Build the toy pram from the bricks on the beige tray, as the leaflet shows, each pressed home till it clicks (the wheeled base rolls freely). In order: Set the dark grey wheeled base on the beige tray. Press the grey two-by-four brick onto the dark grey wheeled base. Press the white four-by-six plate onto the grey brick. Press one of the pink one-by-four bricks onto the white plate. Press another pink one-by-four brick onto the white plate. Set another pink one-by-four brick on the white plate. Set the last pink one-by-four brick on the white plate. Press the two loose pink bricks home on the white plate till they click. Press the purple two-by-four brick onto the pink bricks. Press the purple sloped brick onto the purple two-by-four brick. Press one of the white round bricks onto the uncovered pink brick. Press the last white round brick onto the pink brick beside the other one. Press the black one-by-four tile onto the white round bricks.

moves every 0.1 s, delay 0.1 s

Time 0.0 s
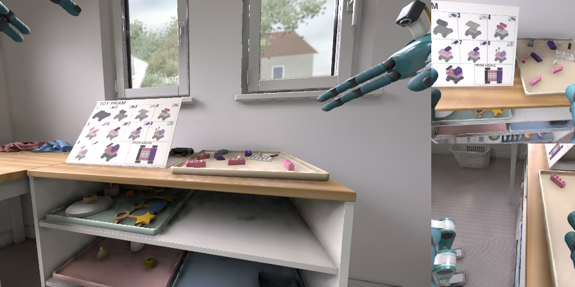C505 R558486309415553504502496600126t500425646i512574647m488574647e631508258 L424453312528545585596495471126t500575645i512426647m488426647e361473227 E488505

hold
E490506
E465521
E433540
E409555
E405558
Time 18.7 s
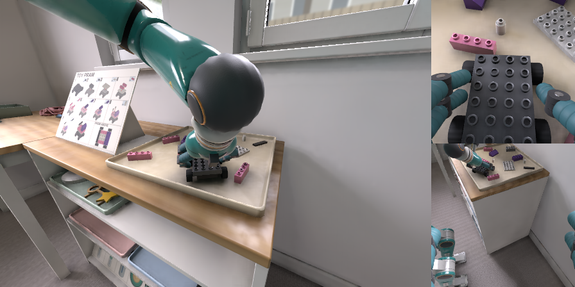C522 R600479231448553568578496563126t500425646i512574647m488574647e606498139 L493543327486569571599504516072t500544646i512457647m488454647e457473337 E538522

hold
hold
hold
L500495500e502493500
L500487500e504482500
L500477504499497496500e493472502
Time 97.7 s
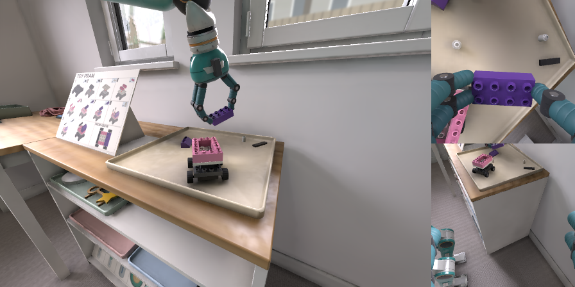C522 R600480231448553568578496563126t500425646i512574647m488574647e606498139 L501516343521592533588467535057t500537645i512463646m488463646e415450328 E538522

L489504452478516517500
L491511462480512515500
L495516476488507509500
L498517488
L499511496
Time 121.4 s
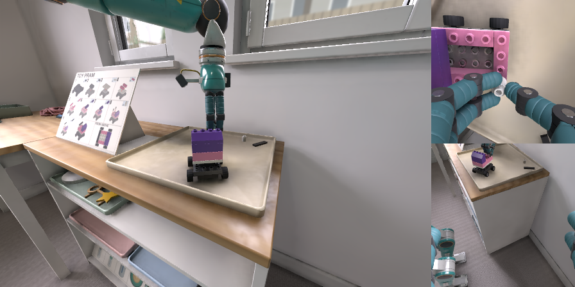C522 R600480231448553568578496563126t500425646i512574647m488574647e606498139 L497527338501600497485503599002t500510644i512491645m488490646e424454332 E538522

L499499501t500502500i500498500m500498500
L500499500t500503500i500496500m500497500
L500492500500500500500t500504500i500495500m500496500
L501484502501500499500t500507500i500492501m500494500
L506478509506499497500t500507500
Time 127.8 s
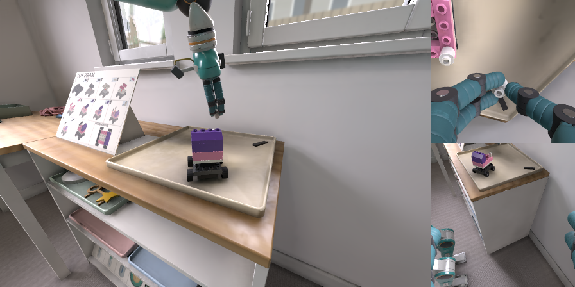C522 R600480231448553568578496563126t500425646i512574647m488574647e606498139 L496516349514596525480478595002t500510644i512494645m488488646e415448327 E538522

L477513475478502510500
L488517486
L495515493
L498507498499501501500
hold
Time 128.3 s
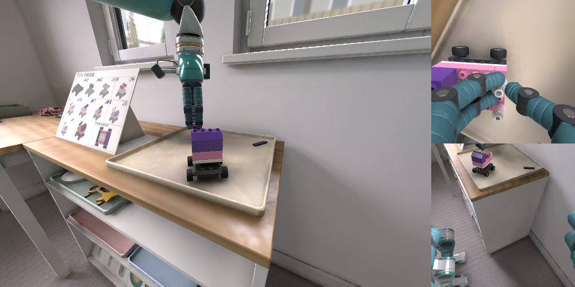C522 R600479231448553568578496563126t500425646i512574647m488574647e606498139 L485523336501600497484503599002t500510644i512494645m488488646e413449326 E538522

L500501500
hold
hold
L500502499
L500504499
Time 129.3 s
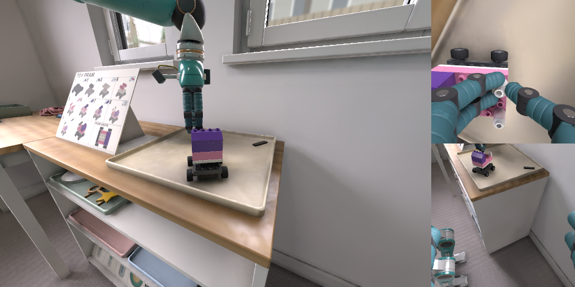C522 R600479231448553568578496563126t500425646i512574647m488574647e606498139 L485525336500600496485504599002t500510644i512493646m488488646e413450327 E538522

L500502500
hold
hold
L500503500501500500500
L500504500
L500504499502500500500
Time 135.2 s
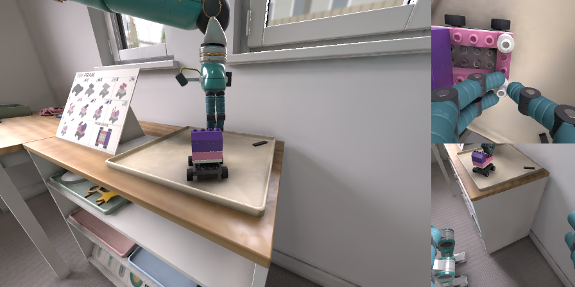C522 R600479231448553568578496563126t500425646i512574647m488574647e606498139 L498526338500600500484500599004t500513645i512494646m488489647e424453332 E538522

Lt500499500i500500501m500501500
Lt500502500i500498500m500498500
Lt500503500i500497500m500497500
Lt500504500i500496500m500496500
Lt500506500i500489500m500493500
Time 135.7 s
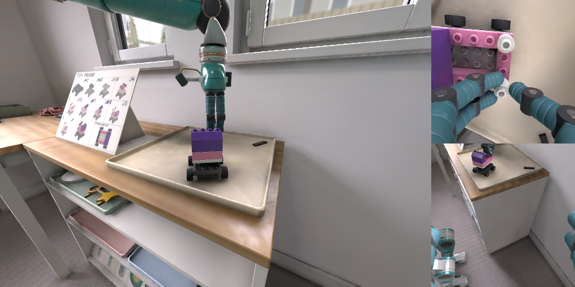C522 R600479231448553568578496563126t500425646i512574647m488574647e606498139 L498527338500600500484500599009t500515645i512492646m488486647e424453332 E538522

Lt500504500i500490501m500495500
hold
hold
hold
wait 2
L500496500
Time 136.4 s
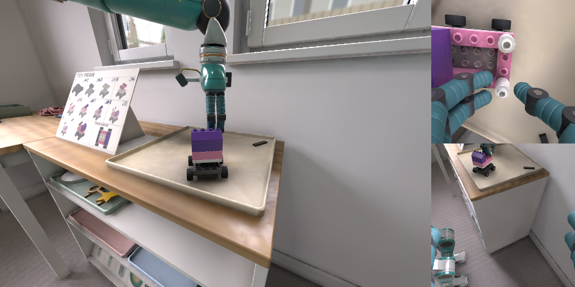C522 R600479231448553568578496563126t500425646i512574647m488574647e606498139 L498527338500600500484500599021t500520645i512482647m488481647e424453332 E538522

L500488500
L500477500
L500467500e498486496
L500469500
L500484500
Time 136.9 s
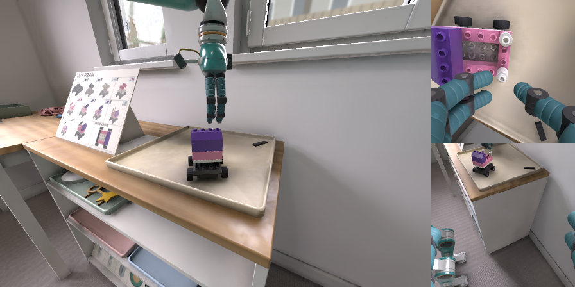C522 R600479231448553568578496563126t500425646i512574647m488574647e606498139 L498516338501600500484500599021t500520645i512481647m488481647e423449331 E538522

hold
hold
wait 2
Li500499500
Lt500508503i500492502m500492502
Lt500523506i500474505m500475505
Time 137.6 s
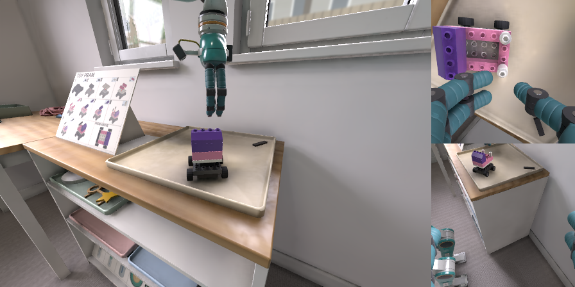C522 R600479231448553568578496563126t500425646i512574647m488574647e606498139 L498514338500600500484500599022t500520645i512481647m488481647e423448331 E538522

Lt500539504i500459503m500462503
Lt500544498i500458498m500455497
Li500468495m500467495
Lt500519495
Lt500509497
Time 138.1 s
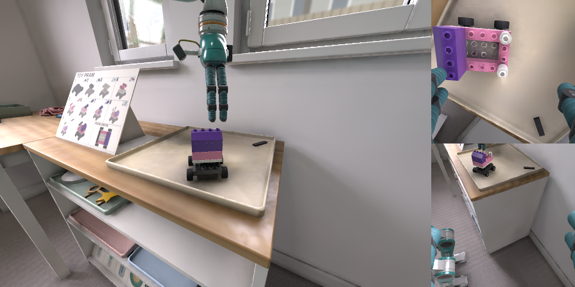C522 R600479231448553568578496563126t500425646i512574647m488574647e606498139 L498514338500600500484500599123t500570648i512431648m488430648e423448331 E538522

Lm500498499
L501498500t500497499i500503499m500504499
L502492502t500488500i500512500m500512500
L505485505501502500500t500488500m500511500
L513483510506510497500t500489500i500511500m500511500
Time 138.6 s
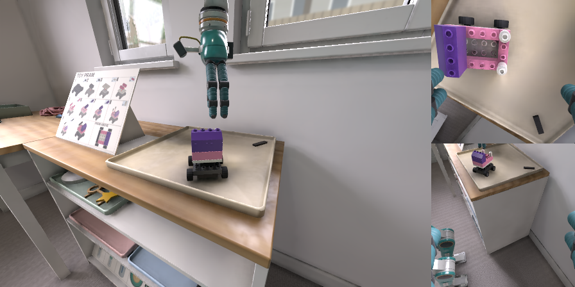C522 R600479231448553568578496563126t500425646i512574647m488574647e606498139 L498511338500600500485500599115t500567646i512435647m488435647e424447331 E538522

L521486516512520494500t500493500i500511500m500510500
L525493519516527494500t500494500i500511500m500511500
L524498519517531495500t500495500i500511500m500511500
L523501518518532496500t500494499i500511498m500511499
L522500517517533498500t500493500i500511494m500511495e504500501
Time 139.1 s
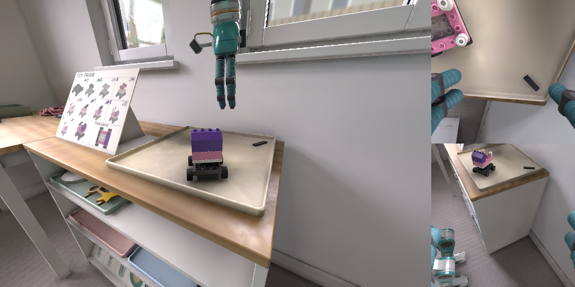C522 R600479231448553567578496563126t500425646i512574647m488574647e606498139 L510507348514597521526476593088t500556646i512451647m488451647e427447332 E538522

L522500517515534503500t500492499i500512488m500512489
L522501518513534506500t500491498i500512486m500512485
L521504517511534508500t500491495i500511490m500510489
L521504517510534510500t500491491i500510495m500510494
L521505517510534510500t500490488i500510498m500510498
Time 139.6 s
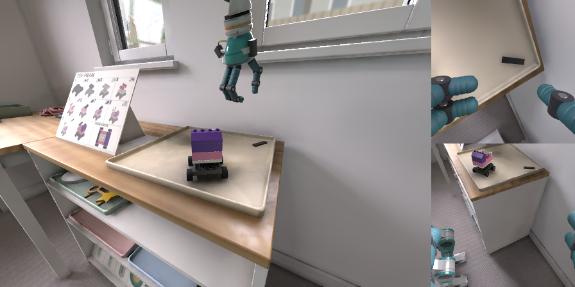C522 R600480231448553567578496563126t500425646i512574647m488574647e606498139 L521508357523592532577462552055t500543642i512470632m488470632e432449334 E538522

L520507516511534510500t500489488i500506499m500506499
L519510516511534511500t500491493i500505500m500505500e517503503
L519513515510534511500t500493497i500504500m500505500e520504503
L518515515509534512500t500494500m500504500e520507503
L517517514508534513500t500495500e523509503
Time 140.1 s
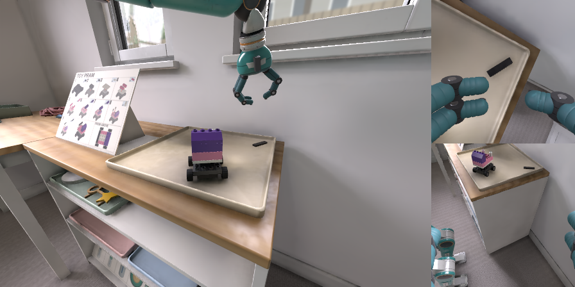C522 R600480231448553567578496563126t500425646i512574647m488574647e606498139 L532513366526591533597477489031t500528629i512480631m488480631e443451336 E538522

L516519513503534515500t500497500m500500499e528509502
L513523511498533517500t500495499i500502499m500502499e533511501
L509527508493532518500t500497500i500501500m500500501
L506529506490530518500t500497499i500502499m500502500
L503530504488528516500t500494497i500505498m500505498
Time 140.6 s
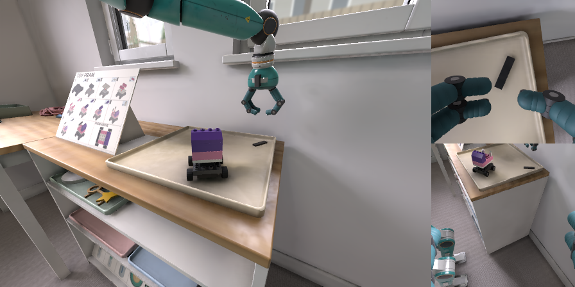C522 R600479231448553567578496563126t500425646i512574647m488574647e606498139 L539525371514597517576501435023t500522629i512482630m488481631e458457337 E538522

L502531502487524514500t500499500i500499500m500499500
L500528500491515509500i500498501m500498501
L500523500
L499513501500501501500
L500505501
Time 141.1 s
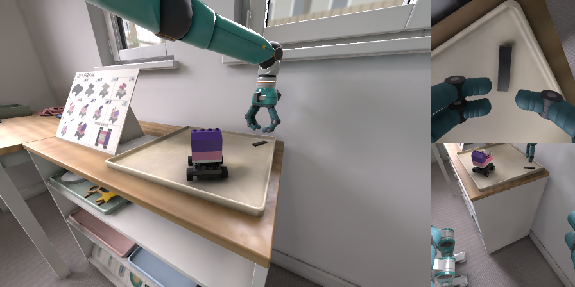C522 R600479231448553567578496563126t500425646i512574647m488574647e606498139 L539539372500600500554500416021t500520629i512482630m488481631e476468333 E538522

hold
hold
hold
hold
L500509499
L501518498500501499500
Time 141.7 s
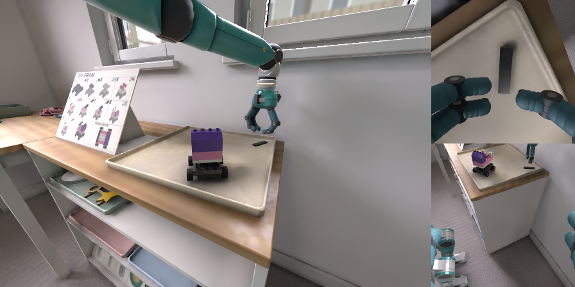C522 R600479231448553568578496563126t500425646i512574647m488574647e606498139 L539540372500600500554500416022t500520629i512481630m488481631e477469333 E538522

L501523499
L501520500
L500516499
L500512499
L500506500
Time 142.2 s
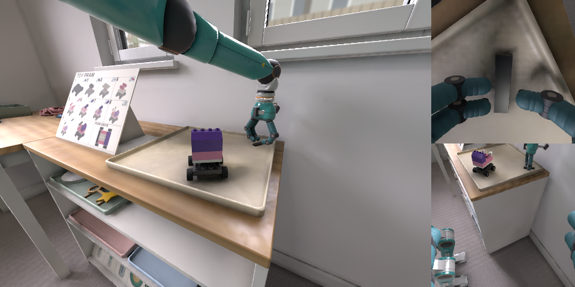C522 R600479231448553568578496563126t500425646i512574647m488574647e606498139 L540550371501600500553500415022t500520629i512481630m488481631e478474332 E538522

hold
hold
Lt500495501i500504501m500504500
Lm500505500
Lt500495500i500505500m500505500
Lt500496500i500506500m500505500
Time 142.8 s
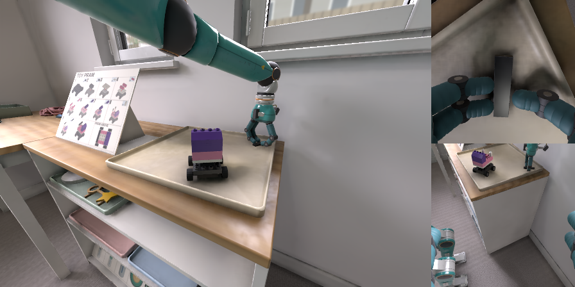C522 R600479231448553568578496563126t500425646i512574647m488574647e606498139 L540551371501600500553500415014t500516630i512484631m488485631e478475332 E538522

Li500506500m500505500
Lt500501499i500501499m500501499
L500501500t500499498i500502498m500501498
Lt500498498m500501499
L500499500t500497499i500502499m500502500
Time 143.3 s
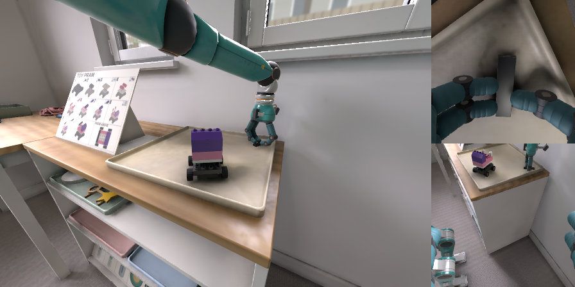C522 R600479231448553567578496563126t500425646i512574647m488574647e606498139 L540551371501600500553500415010t500515629i512488630m488488630e478475332 E538522

L500491500t500497499m500502500
L500482501501500499500i500503499
L500474501507501495500t500496498m500503499
L499471499512502491500i500504499
L497469497515503489500t500495497i500504498m500504498
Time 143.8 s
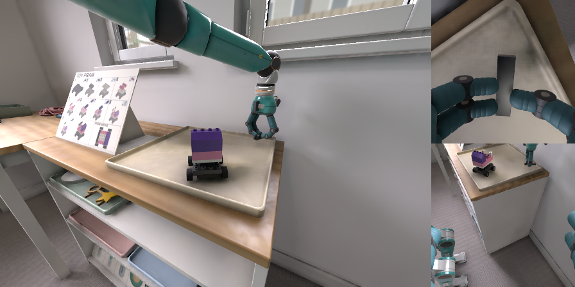C522 R600479231448553568578496563126t500425646i512574647m488574647e606498139 L540543372505600507552503415010t500515629i512488631m488488631e473470334 E538522

L492468494517505488500
L487468490519506487500t500494497i500505497m500505497
L483468486518506488500
L472468477513508495500e452477496
L458469469506511503500e451473491
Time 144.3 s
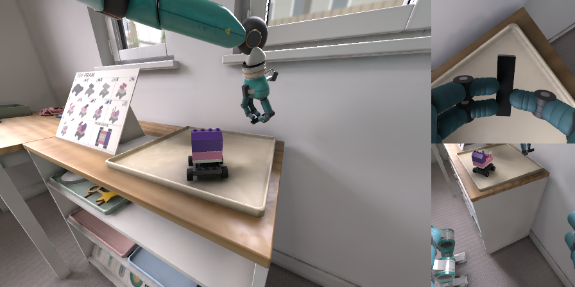C522 R600479231448553568578496563126t500425646i512574647m488574647e606498139 L534525367528589536546521414009t500515630i512488631m488488631e448458337 E538522

L448477464501512508500
L445485462498512511500
L444499461489511516500
L447498464481511520500
L453504468476510520500
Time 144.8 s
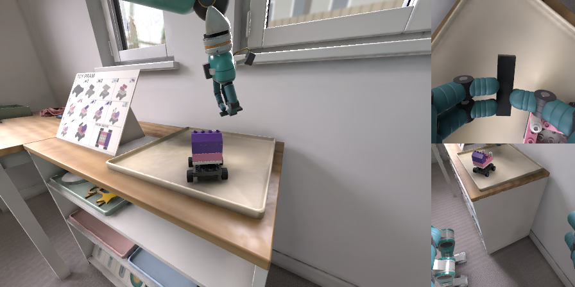C522 R600480231448553568578496563126t500425646i512574647m488574647e606499139 L505518348518595526524522405009t500515630i512488631m488488631e423448331 E538522

L461509474477507516500
L474515483485504510500
L487518491
L496513496
hold
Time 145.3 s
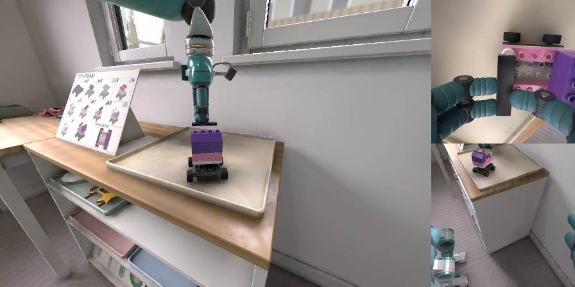C522 R600480231448553568578496563126t500425646i512574647m488574647e606498139 L490524337500600501513501401009t500515630i512488631m488488631e418449329 E538522

L500501500499500500500
hold
hold
L501500499
L501501499
